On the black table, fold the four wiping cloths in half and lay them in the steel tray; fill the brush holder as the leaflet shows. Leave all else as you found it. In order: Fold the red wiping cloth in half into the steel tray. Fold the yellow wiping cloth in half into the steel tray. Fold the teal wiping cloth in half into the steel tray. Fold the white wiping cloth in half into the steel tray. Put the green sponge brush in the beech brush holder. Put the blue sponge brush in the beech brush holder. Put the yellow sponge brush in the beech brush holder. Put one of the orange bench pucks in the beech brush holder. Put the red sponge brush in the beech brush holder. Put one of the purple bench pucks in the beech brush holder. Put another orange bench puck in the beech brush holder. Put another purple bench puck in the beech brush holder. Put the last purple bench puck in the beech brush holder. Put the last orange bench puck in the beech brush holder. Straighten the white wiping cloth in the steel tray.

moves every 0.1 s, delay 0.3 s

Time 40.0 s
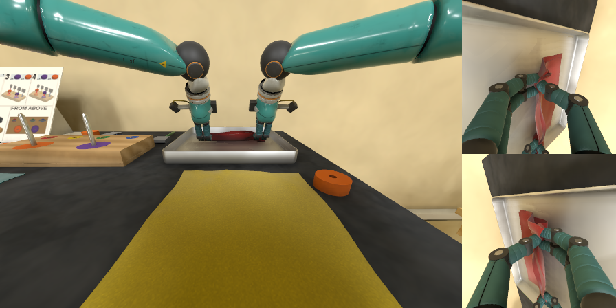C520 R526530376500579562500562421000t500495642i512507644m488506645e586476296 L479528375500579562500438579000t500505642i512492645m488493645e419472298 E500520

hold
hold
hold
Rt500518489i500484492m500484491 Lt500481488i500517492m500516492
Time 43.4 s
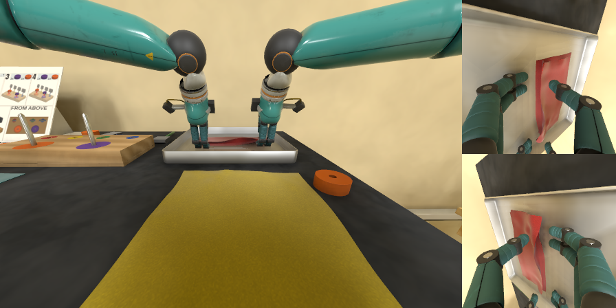C520 R526528365500580560500560420033t500475645i512524646m488524647e591475294 L479527364500581559500441581035t500525645i512475647m488472648e414470296 E500520

R500484488496500500500t500497500i500503500m500503500 L500483488496500500500t500503500i500498500m500498500
R500483488496500500500 L500484489496500500500
R500484488496500500500t500498500 L500484489496500500500t500502500i500498500
R500484489496500500500e500486500 L500483489496500500500
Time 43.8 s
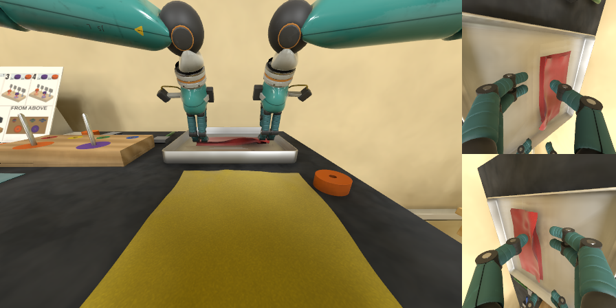C520 R526521358500583556500556417034t500474645i512525646m488525647e594470293 L479520357500583556500444583035t500526645i512475647m488475647e412465295 E500520

R500483490496500500500 L500483489495500500500
R500483489495500500500 L500483489495500500500
R500484489495500499500 L500483490495499500500e501485499
R500483489495500499500 L500483490496499500500e501486499
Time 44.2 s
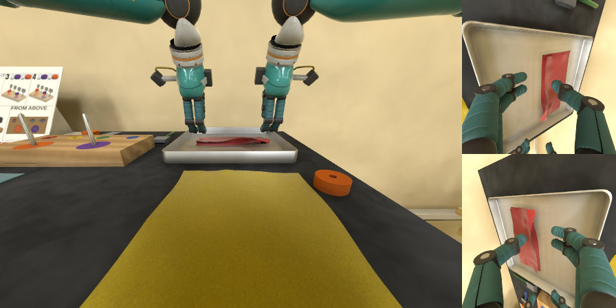C520 R526514353500586551500551414040t500471646i512527646m488528647e594466293 L479513353500586551500449586039t500529645i512473647m488472647e411462295 E500520

R500484490496500500500 L500485491496500500500
R500489492497500500500 L500489492496500500500
R500493496498500500500 L499492496
hold
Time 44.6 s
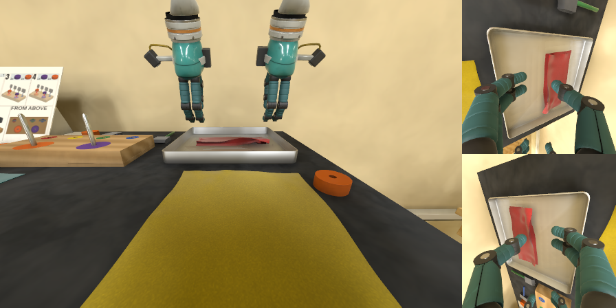C520 R526507348500589545500545411040t500471646i512528646m488528647e594461293 L479506348500589545499455589039t500529645i512472647m488472647e411457294 E500520

L500500500
R500500500
hold
R500501495499500500500t500502499i500499500m500498499 L500501495499500500500t500498499i500502499m500502499
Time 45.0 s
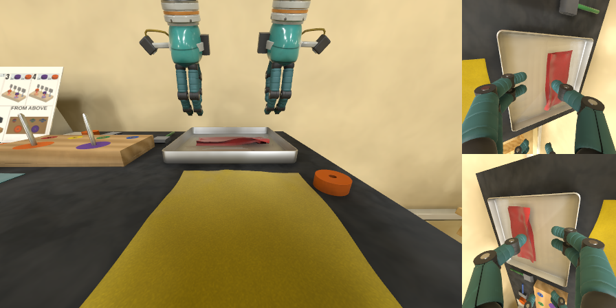C520 R526503346500591542500542409040t500471646i512528646m488528647e594459293 L479502346500591542499458591039t500529645i512472647m488472647e411455294 E500520

R501502487497500500500t500508498i500495499m500493498 L501502488497501500500t500493498i500506498m500506498
R502504477495501500500t500503500i500498500m500498500 L502504478495501500500t500497499i500503499m500503499
R503506467493501500500t500508498i500494499m500494499 L502506468493501500500t500493499i500506499m500506499
R503508461491501500500t500498501i500500501m500501501 L502508463491501500500t500502501i500498501m500498501
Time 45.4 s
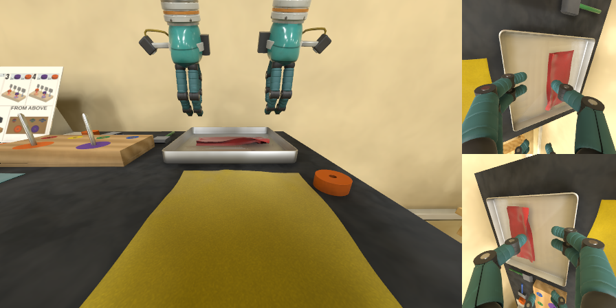C520 R526504343500591540500540409036t500473645i512527646m488526646e595459293 L479503343500592540500460592036t500527645i512474646m488474646e411455294 E500520

R503507459490501500500 L503508461491501501500i500498501m500498501
R502507459490501500500 L503508461491501501500
R502508460491501500500i500501500 L503508462490501500500
R503508461491501500500m500501500e507500496 L503509462490501500500e499501500
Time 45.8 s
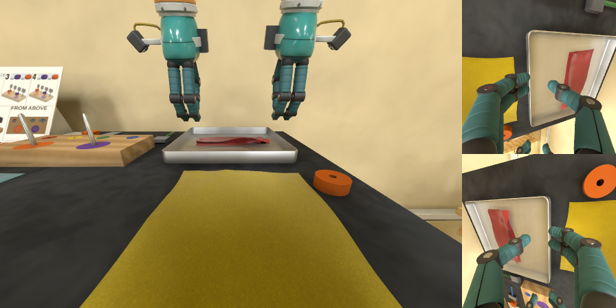C520 R527506329500595531499531405029t500477644i512524646m488523646e597459291 L480506330501595531501469595030t500524644i512477646m488477646e409455294 E500520

R503509461490501500500e507500496 L503510463491501500500
R502512463490501501500 L502512465491501500500
R501516466491501501500 L502515467491501500500
R501523470491501500500 L502521471491501501500
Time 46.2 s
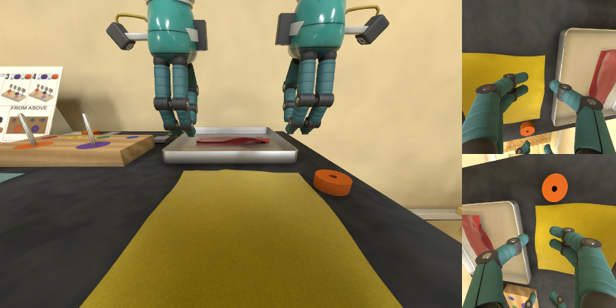C520 R528509311500598518497518402034t500474645i512525647m488525647e601460290 L482509313501598517503483598034t500526645i512475646m488475646e409456293 E500520

R501528474491501500500 L501525475491501501500
R501528479492500500500 L501525480492501500500
R501523485494500500500 L501521486494500500500
R500514491496500500500 L500513491496500500500
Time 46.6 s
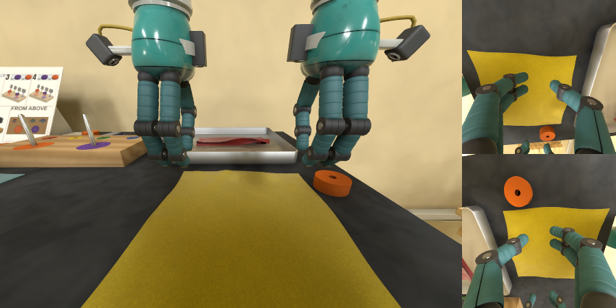C520 R529520295500600503495503400034t500474645i512525647m488525647e603466288 L482519297500600503505497600034t500526645i512475646m488475646e409462294 E500520

R500506497 L500506496
hold
hold
R500500500
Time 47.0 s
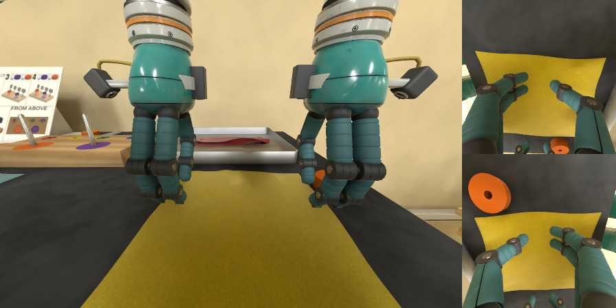C520 R529526290500600496495496400034t500474645i512525647m488525647e603470288 L483525293500600497505503600034t500526645i512475646m488475646e409466294 E500520

R500502500 L500501501
R500505500 L499505501
R500510500 L498510501
R500515500 L498514502
R500515500 L498514502
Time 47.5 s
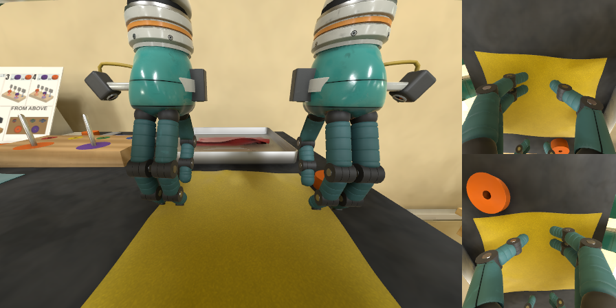C520 R529528291500600496495496400034t500474645i512525647m488525647e603471288 L483526293500600497505503600034t500526645i512475646m488475646e409467294 E500520

R500511500 L499511502
R500507500 L499507501
hold
hold
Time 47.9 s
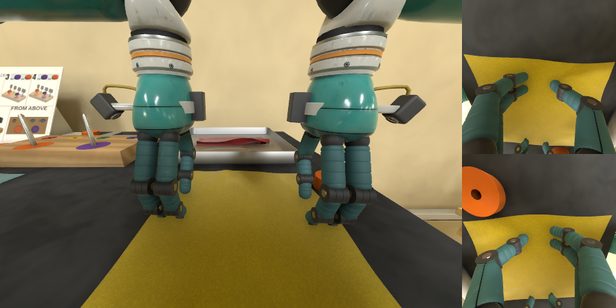C520 R529533290500600496495496400034t500474645i512525647m488525647e603474288 L482531294500600496505504600034t500526645i512475646m488475646e409470294 E500520

hold
R500501500 L500501500
R500502500 L500502500
R500503500 L500503500
R500503500 L500503500
L500503500
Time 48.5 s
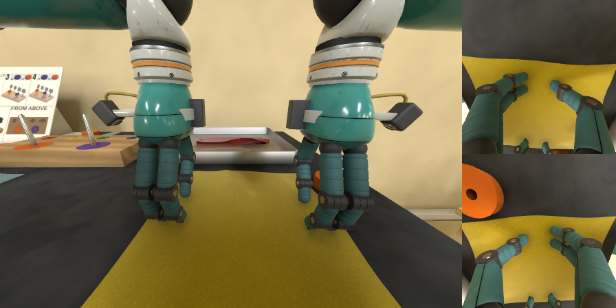C520 R529535290500600496495496400034t500474645i512525647m488525647e603475288 L482533294500600497505503600034t500526645i512475646m488475646e408471294 E500520

Rt500498501 L500503500
R500503500
L500503499t500501501
hold
hold
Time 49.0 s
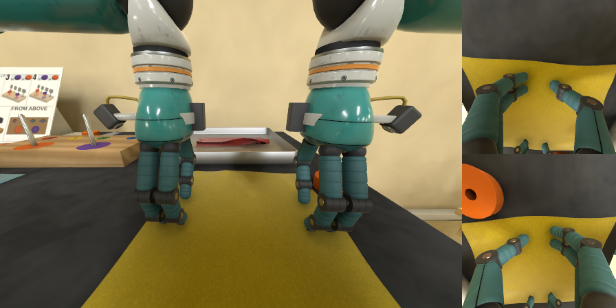C520 R529535291500600497495497400033t500475645i512525647m488525647e603476288 L482533294500600497505503600034t500526645i512475646m488475646e408472294 E500520

Rt500497501 Lt500501501
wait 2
L500503500500500500500t500501501
R500502500500500500500t500496502
L500503499500500500500
R500503500500500500500 Lt500502501
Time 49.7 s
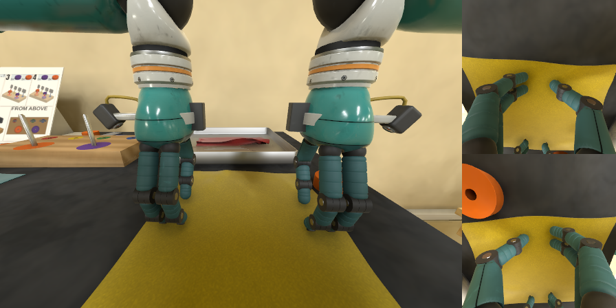C520 R529535291500600497495497400033t500475645i512525646m488525647e603476288 L482533294500600498505502600034t500526645i512475646m488475646e408471294 E500520

hold
R500503500t500496501 Lt500502501
L500503500
Rt500496501
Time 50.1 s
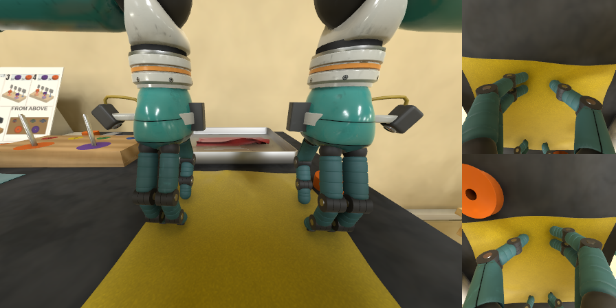C520 R529535291500600498495498400034t500475646i512525646m488525647e603475288 L482533294500600499505501600034t500526645i512475646m488475646e408471294 E500520

hold
Rt500496501
hold
R500502500500500500500 L500503500500500500500
R500502500501500500500t500495501 L500503500501500500500
R500503501501500500500
L500502500t500503501
L500503500500500500500i500499501
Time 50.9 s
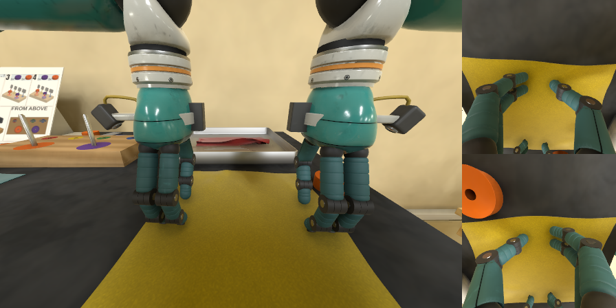C520 R529535290500600499495499400034t500474646i512525646m488525647e603475288 L482533294500600500505500600034t500526646i512475646m488475646e408471294 E500520

Rt500497501i500501501
hold
Rt500497500
Lm500499501
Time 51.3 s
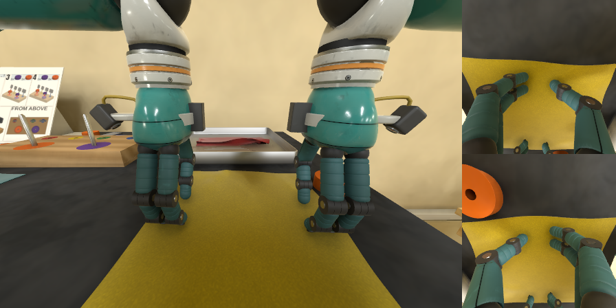C520 R529535290500600500495500400035t500473646i512525646m488525646e603475288 L482533294500600501505500600034t500526646i512475646m488475646e408471294 E500520

Lt500502500i500498501
hold
Rt500504499i500498500m500498500 Lt500497499i500501500m500501500
Rt500514496i500490498m500490498 Lt500490498i500506499m500505499
Rt500524491i500482494m500482494 Lt500481494i500513497m500512497
Rt500529487i500475491m500476491 L500502501t500474489i500521493m500520493
Rt500523489i500478492m500480492 L500502502t500474486i500525490m500523491
Rt500489508i500507505m500507505 L500500500t500482491i500518493m500517493
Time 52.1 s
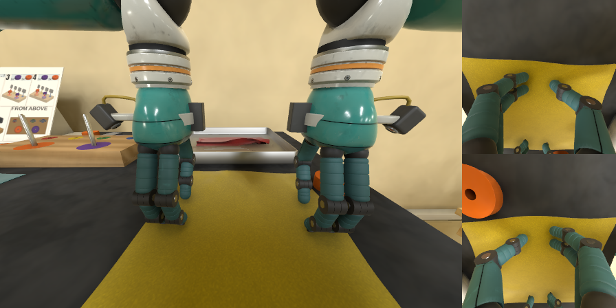C520 R529535290500600499496499400032t500475645i512524646m488524646e603476288 L482533294500600500505500600031t500524645i512476646m488476646e408471294 E500520

Rt500491508i500506505m500505505 Lt500490497i500511497m500511497
Rt500503501i500496500m500496500 Lm500509498
Rt500521488i500483492m500483492 Lt500493497
Rt500522488i500483492m500482492 Li500509496m500509496
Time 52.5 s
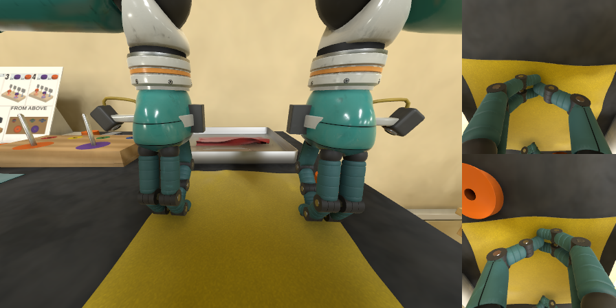C520 R529535290500600499495499400000t500498637i512506641m488506641e603476287 L482534294500600500505500600000t500500635i512495640m488495640e408472294 E500520

Rt500488506i500509504m500509504 Lt500516508i500490505m500491505
Rt500483507i500514505m500514505 Lt500519508i500487505m500487505
Rt500483506 Li500488504m500488504
Ri500510503
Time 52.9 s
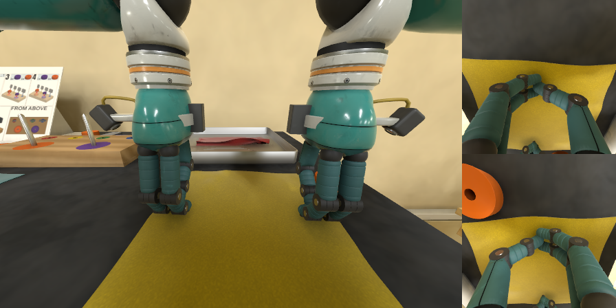C520 R529535290500600500495500400000t500499639i512504642m488503642e603476287 L482534294500600500505500600000t500500638i512496642m488495642e408471294 E500520

Rt500492502i500508502m500507502 L500501500i500494501m500495501
R500501500t500488502i500513502m500511502 Lt500508501i500490501m500490501
R500499500499500500500t500478501i500523501m500521501 L500499500499500500500t500518500i500479500m500480500
R500498500t500479500i500525500m500524500 L500497500t500521500i500477500m500477500
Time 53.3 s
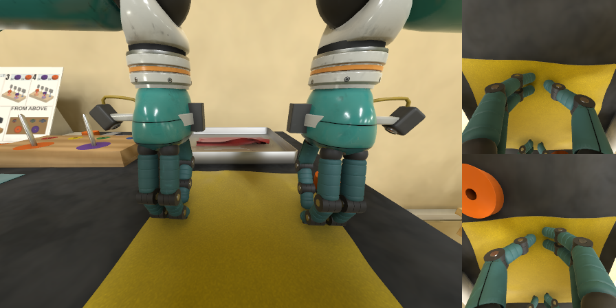C520 R529535291500600500495500400011t500486644i512513645m488514646e603476287 L482533294500600500505500600014t500517645i512486646m488485646e408471294 E500520

R500496500t500486499i500522499m500521499 L500495501t500514499i500483499m500484499
R500496500t500498500i500505500m500504500 L500496501t500503500i500497500m500497500
R500498500499500500500t500504500i500495500m500496500 L500498500t500497500i500504500m500504500
Rm500492500
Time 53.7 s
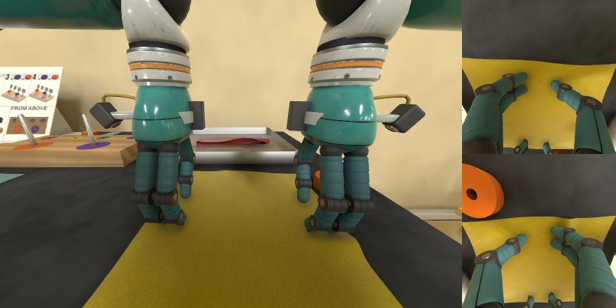C520 R529534290500600499495499400046t500468646i512531647m488530647e603475288 L482533294500600499505501600044t500531646i512470647m488470647e408471294 E500520

Ri500494500 Li500504500
hold
Ri500498500 Lt500499500
hold
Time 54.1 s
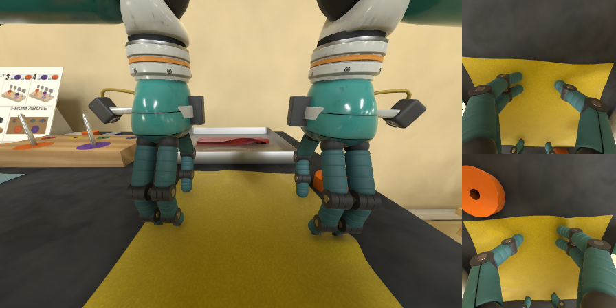C520 R529533291500600498495498400050t500467645i512534646m488533647e603475288 L482532294500600499505501600049t500533645i512467646m488468646e408470294 E500520

hold
L500501500
R500502500 L500502500
R500504500 L500504500
R500504500 L500504500
R500504500 L500504500
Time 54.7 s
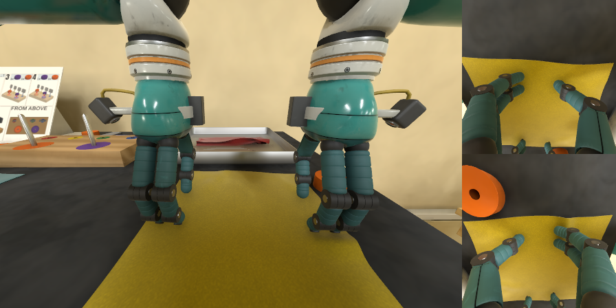C520 R529534290500600498495498400047t500467645i512531646m488531646e603475288 L482532294500600499505501600047t500532645i512469646m488468646e408471294 E500520

R500504500 L500504500
R500504500 L500504500
L500505500
Li500500501
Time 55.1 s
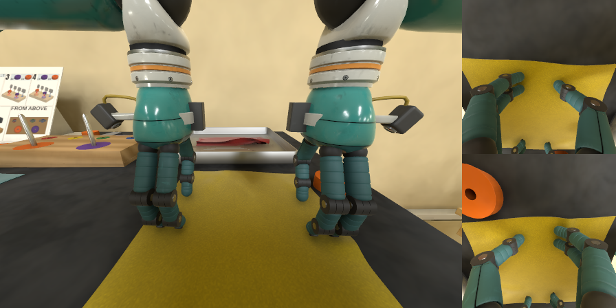C520 R529535290500600498495498400047t500467645i512532646m488531646e603476288 L482533294500600500505500600047t500532645i512469646m488468646e408471294 E500520

Rt500501500 L500504500m500501501
Ri500499501
hold
L500503500
Rm500500501
Ri500499501
hold
Lt500499501i500499501
Rt500502500m500498500 Lt500498500i500501500m500501500
Rt500508499i500494499m500494499 Lt500493498i500505499m500506499
R500503500t500513497i500490498m500490498 L500504500t500487497i500510498m500510498
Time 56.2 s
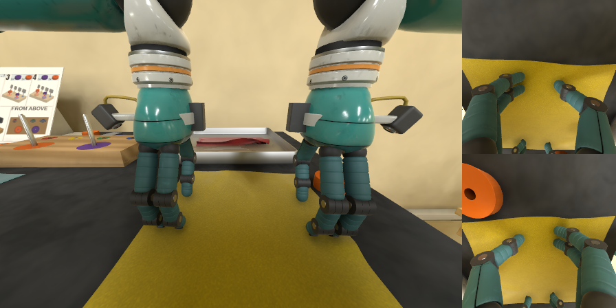C520 R529535290500600498496498400047t500467645i512531646m488531647e603476288 L482533294500600499505501600046t500533646i512469647m488469647e408472294 E500520

Rt500514497i500489498m500488498 Lm500510498
Rt500512497i500488498m500489498 Lt500488497i500512498m500512498
Rt500505499m500494499 Lt500494499
R501503502t500501501i500493500m500497500 Lt500499500i500504500m500509499
Rt500498502i500496501m500500501 L500503502t500511503i500491502m500497501
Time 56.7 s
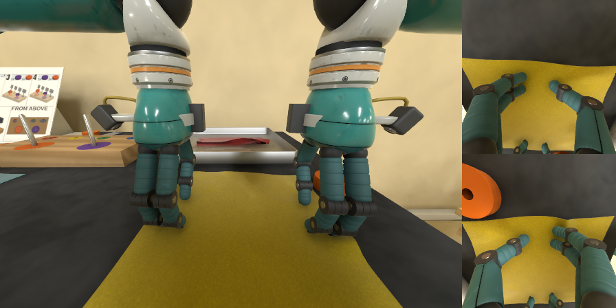C520 R529535290500600497496497400031t500478643i512528646m488524645e603476288 L482534293500600499505501600032t500523643i512475645m488472646e408472294 E500520

R501503502t500497502i500498501 Lm500495502
R500501501500500500500t500499501m500500501 L500500500500500500500m500494502
Ri500497500m500499500 Lt500507502i500492502m500495502
Rm500499500 Li500494502m500495502
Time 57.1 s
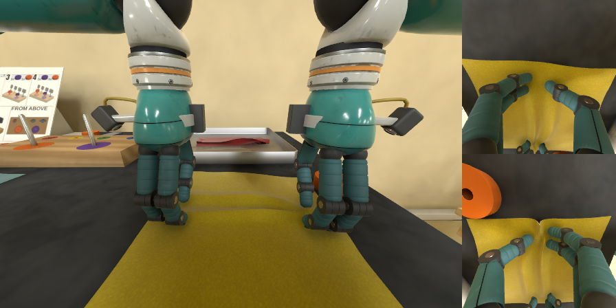C520 R529535290500600498495498400022t500482643i512521645m488519645e603476288 L482534294500600499505501600024t500519643i512481645m488476645e408472294 E500520

Ri500497500 Lt500504501i500495501
Rt500501500 L500502500i500495501
Rt500499500i500498500 Lm500496501
Rt500502500i500496500m500498500 Lt500498500i500501500m500502500
Rt500504499i500495499m500496499 Lt500490497i500507498m500507498
